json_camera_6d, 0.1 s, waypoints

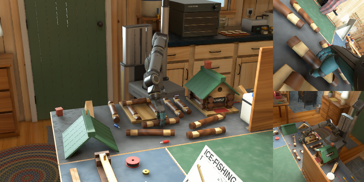R 124 158 1700, -1 93 36, 30 34 -89, 47, tips 13 10 105, 18 69 105, 4 69 105. Base. Camera 1573, 0 -94 -35
{"arm": {"position": [0.124, 0.158, 1.700], "rotation": [0.955, -0.100, 0.280, 0.297, 0.341, -0.892], "gripper": 0.047, "thumb": [0.013, 0.010, 0.105], "index": [0.018, 0.069, 0.105], "middle": [0.004, 0.069, 0.105]}, "base": [0.000, 0.000, 0.000]}

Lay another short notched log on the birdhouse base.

{"arm": {"position": [0.125, 0.159, 1.701], "rotation": [0.951, -0.109, 0.291, 0.311, 0.339, -0.888], "gripper": 0.047, "thumb": [0.013, 0.010, 0.105], "index": [0.018, 0.069, 0.105], "middle": [0.004, 0.069, 0.105]}, "base": [0.000, 0.001, 0.000]}
